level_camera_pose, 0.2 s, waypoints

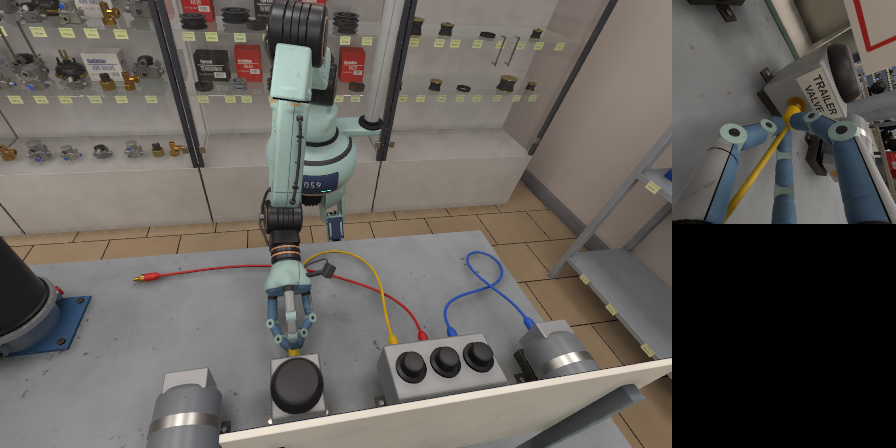R -40 569 287, 17 41 -90, -83 -44 -35, 7, tips 0 -8 146, 14 8 146, -9 5 147. Base. Camera 1480, 5 68 73, 100 -7 0
R490642322517541410417456465007t500500500i500500500m500500500 B500500500

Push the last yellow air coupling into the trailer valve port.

R490643321517541410417457464000t500508496i488494495m512493493
